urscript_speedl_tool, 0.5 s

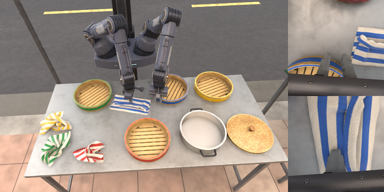R -117 1037 851, 0 100 0, -20 0 -98, 0. L 68 964 790, -1 100 1, -98 -1 21, 24. Base. Camera 1796, -2 76 65, 100 2 0

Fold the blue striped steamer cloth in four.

speedl(in_tool([0.000, -0.001, 0.007, 0.00, 0.00, 0.00]), a=5) # right
rq_move(255) # right
speedl(in_tool([0.000, 0.000, 0.000, 0.00, 0.00, 0.00]), a=5) # left
rq_move(199) # left
set_base([0.000, 0.000, 0.000])
